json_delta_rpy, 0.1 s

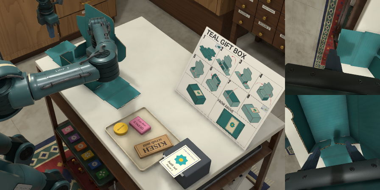R 505 -108 81, 1 0 -100, 100 0 1, 71. L 508 265 58, 0 -1 -100, -4 -100 1, 0. Base. Camera -211 -1088 1108, 49 52 -70, 72 -70 -1

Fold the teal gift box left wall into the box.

{"left": {"position": {"x": 0.4, "y": 0.5, "z": -2.3}}}
